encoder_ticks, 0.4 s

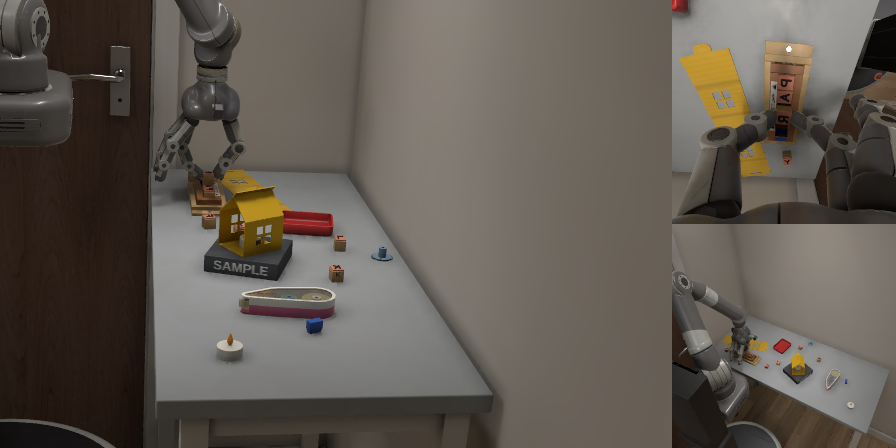R joints -67 37 -52 132 43 42 143, 425 135 68, 0 0 -100, -100 2 0, 17, tips 0 -22 175, 30 94 176, 0 18 178, -30 94 176. Torso joints 787. Camera 188 -1761 617, 25 91 -32, 97 -23 8
1290,2464,1456,3550,2532,2524,3680,17,0,-22,175,30,94,176,0,18,178,-30,94,176,787

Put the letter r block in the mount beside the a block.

1300,2470,1466,3551,2546,2517,3670,3,0,-15,173,30,94,176,0,7,174,-30,95,176,787
